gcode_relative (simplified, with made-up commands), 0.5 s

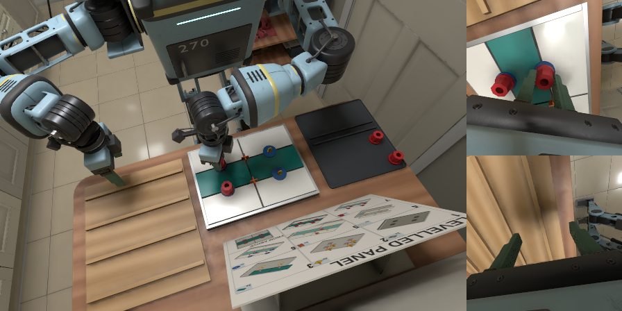R 400 -346 106, 1 1 -100, -100 0 -1, 81. L 445 -84 58, 0 -1 -100, -87 49 -1, 28. Base. Camera 811 -108 701, -50 9 -86, 30 95 -7

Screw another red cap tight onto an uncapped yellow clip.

T2 G91 G1 X-0.1 Y0.0 Z-0.4 A0.1 B-0.3 C-56.4 S0.0
